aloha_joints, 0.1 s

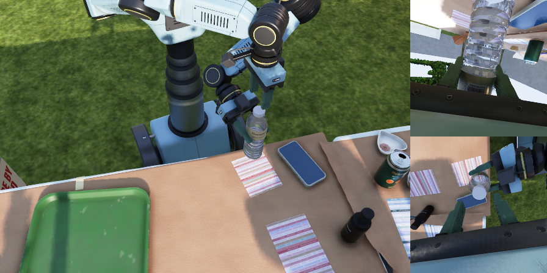R joints 122 -10 -124 48 -41 86 136, 519 41 1046, 1 1 -100, -100 1 -1, 52. L joints 103 4 -129 108 -149 91 -46, 524 47 889, 92 19 -35, -20 98 0, 53. Torso joints 200. Camera 1025 -301 1698, -55 21 -81, 38 92 -3
[1.801, 0.067, -2.258, 1.888, -2.608, 1.592, -0.798, 0.48, 2.126, -0.167, -2.168, 0.836, -0.714, 1.503, 2.378, 0.47, 0.200]

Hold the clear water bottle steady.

[1.801, 0.067, -2.258, 1.889, -2.608, 1.594, -0.798, 0.44, 2.112, -0.163, -2.174, 0.870, -0.724, 1.466, 2.394, 0.47, 0.200]
